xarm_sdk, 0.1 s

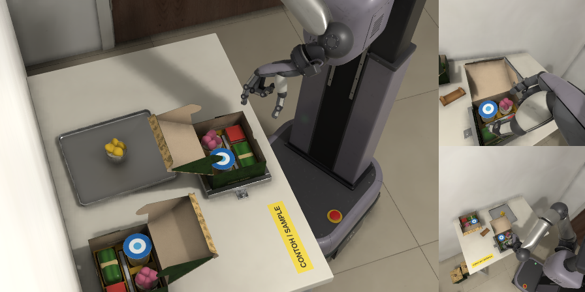R 422 36 203, 58 15 -80, 17 -98 -6, 38, tips 13 4 105, 12 74 106, 5 37 62, -8 34 55. Base. Camera 1173 498 1311, -46 -34 -82, -64 77 4
arm.set_servo_cartesian([422.2, 36.3, 203.0, -176.0, -36.5, 7.4])
arm.set_gripper_position(405)
arm.move_thumb(12.6, 4.3, 104.9)
arm.move_index(12.2, 73.9, 105.7)
arm.move_middle(5.3, 36.6, 62.5)
arm.move_ring(-8.3, 33.8, 55.2)
base.move(0.0, 0.0, 0.0)

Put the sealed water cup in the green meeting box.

finish()
